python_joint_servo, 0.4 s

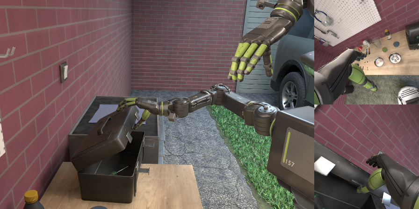R joints 72 97 -72 120 6 -53 88, 495 -531 272, 66 -37 -65, 57 -32 76, 87, tips 15 -5 124, 21 97 125, 4 97 125, -13 97 122, -27 95 107. L joints 156 7 -93 65 116 -103 59, 359 -13 560, 0 0 -100, -100 0 0, 96, tips 15 12 123, 21 -106 124, 4 -106 125, -13 -107 122, -28 -104 102. Torso joints 434. Camera 868 496 701, -42 -85 -32, -90 43 3
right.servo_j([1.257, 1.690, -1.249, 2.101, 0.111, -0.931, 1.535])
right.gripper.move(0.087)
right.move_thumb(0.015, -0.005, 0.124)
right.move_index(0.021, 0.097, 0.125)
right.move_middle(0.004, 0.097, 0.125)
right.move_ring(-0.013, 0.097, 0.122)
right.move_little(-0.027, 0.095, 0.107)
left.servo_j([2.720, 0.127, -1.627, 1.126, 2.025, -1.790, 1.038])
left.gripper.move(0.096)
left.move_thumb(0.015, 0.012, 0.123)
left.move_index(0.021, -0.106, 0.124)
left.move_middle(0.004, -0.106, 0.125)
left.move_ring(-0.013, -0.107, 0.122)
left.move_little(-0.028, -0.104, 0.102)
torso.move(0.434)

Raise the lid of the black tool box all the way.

right.servo_j([1.332, 1.546, -1.098, 1.877, 0.374, -0.903, 1.200])
right.gripper.move(0.080)
right.move_thumb(0.015, 0.003, 0.125)
right.move_index(0.021, 0.097, 0.126)
right.move_middle(0.004, 0.098, 0.125)
right.move_ring(-0.013, 0.098, 0.122)
right.move_little(-0.027, 0.098, 0.106)
